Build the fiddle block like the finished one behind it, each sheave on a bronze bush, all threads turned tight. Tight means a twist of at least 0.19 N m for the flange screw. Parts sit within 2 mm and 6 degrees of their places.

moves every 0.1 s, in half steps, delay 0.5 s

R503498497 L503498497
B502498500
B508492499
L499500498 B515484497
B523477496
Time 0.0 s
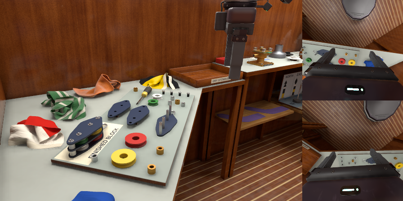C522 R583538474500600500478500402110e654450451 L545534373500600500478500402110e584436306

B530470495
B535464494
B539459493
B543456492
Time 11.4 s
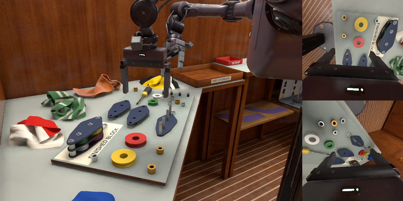C522 R520563478493581442559457432110e596502542 L496559402500600499404500529110e511466333

R501498489525470508500e452442472
R502496499526474507500e456444468
R499496506526478507500e465446469
R499496511525482505500e470448470
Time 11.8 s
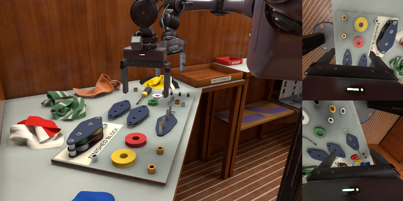C522 R519561467501590455579472445110e580492538 L496558402500600499404500529110e511466333

R500494516522484505500e478452469
R501494520521486504500e483456473
R501494520519488505500e486460473
R500492518517490505500e490464475
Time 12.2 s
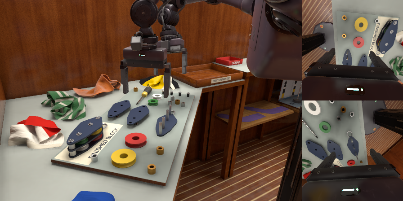C522 R518561466503597474590486459110e572479532 L496559402500600499404500529110e511466333

R498492517514494501500e491474479
R499494514511496501500e492482484
R500496510507496502500e496486488
R501498504504498502500
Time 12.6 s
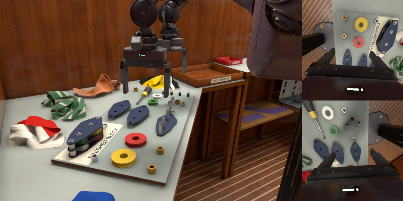C522 R518560470502600491595496468110e568469526 L496558402500600500404500529110e511466333

hold
R503498500
hold
hold
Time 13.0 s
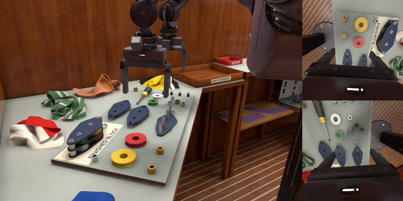C522 R517559474500600499596499472110e568464523 L496559402500600500404500529110e511466333

hold
hold
R504498499
hold
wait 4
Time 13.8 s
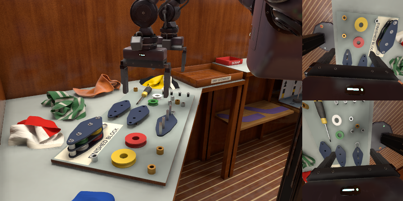C522 R517559474500600500596500472110e568464523 L496559402500600500404500529110e511466333

hold
R506522511500504500460 L505516481503500500460
R510548522500510500460 L510534458503500500460
R514572533500514500460 L512550439500500500460
R514586540500516500460 L512560426
R516594541500516500460 L514566422e521536444
R515594537500514500460e498564523 L514566422500498500460e526540443
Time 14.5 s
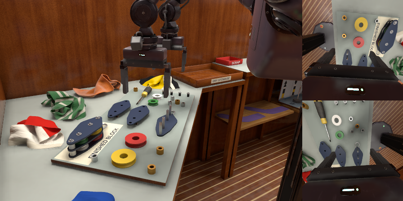C522 R518560475500600500596500470110e568465523 L496560400500600500404500529110e512467331

R510582522501510502469 L515570429500498500460e525562441
R506564508e488546504 L512574439500500500463e522574451
R502534499e491530502 L506570459e511558473
L503558482e498542494
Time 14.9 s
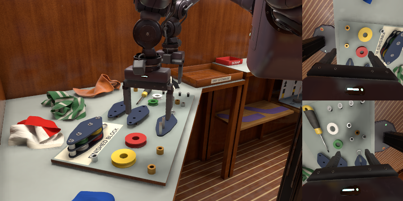C522 R520579483501600500591499460063e568475529 L499573385500600500404500529088e516475318

L503532497e494524502
hold
hold
hold
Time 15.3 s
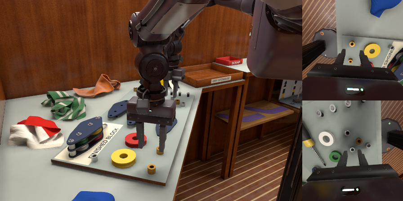C522 R522593486500600500590500456032e567486531 L501589372501600501404500528036e521489308

hold
hold
L501498502
hold
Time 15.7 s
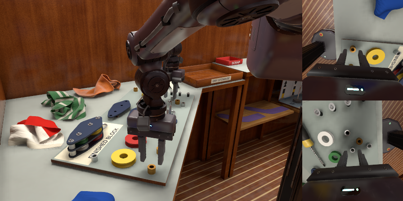C522 R521593486500600500590500456032e567486531 L501593372500600501404500528036e520492308

L501498502
hold
hold
L503500500
R501508502 L503508500
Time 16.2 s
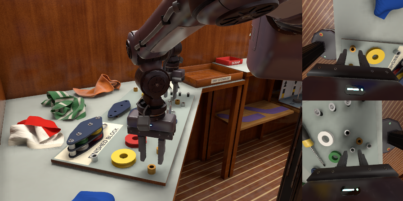C522 R521593486500600500590500456032e567486531 L501593372500600501404500528036e520492308

R501524502e494528502 L502524499
R503534500e495536504 L502534499e492522506
R503534500 L503534500e492530506
R503524500 L502524499e495520504
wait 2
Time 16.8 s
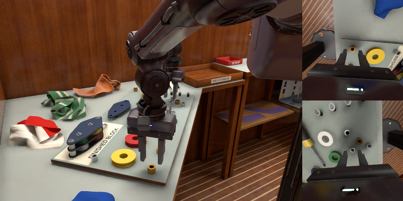C522 R521595486500600500590500456032e566488531 L501595372500600501404500528036e519492309

R503498500498500501476 L503498500498500501474
hold
L503498500500500500500
hold
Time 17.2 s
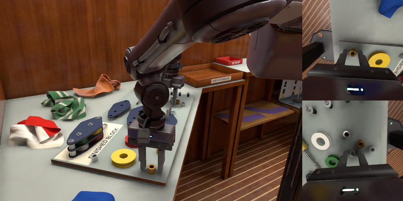C522 R521601486500600500590500456032e565492531 L501601372501600500404500528036e519497309

R502500499
hold
hold
hold
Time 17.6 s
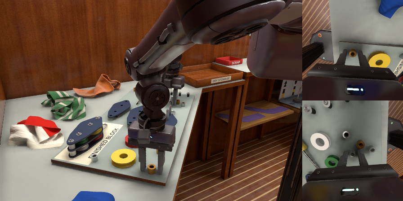C522 R522601486500600500590500456032e566492531 L501601372500600500404500528035e518497309

hold
hold
R503478500
R502452499
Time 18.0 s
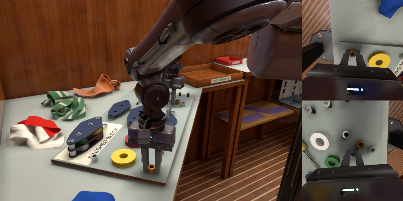C522 R521601486500600500590500456017e566492531 L501601371500600500404500528021e519496309

R501430492500498500500
R501420479502496499500
R498442447502490499500
R496472416500486500500e443480456
R493488400500484500500 L500500500
R493490403500484500500
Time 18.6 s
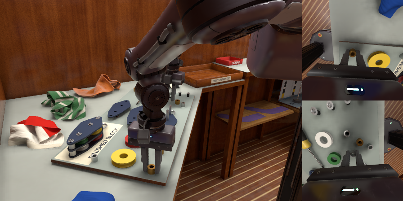C522 R521592485500600500590500456017e568488532 L501601372500600500404500528021e519496309

R498496422499488498500
R499500444497492500500
R500502472498494501500
hold
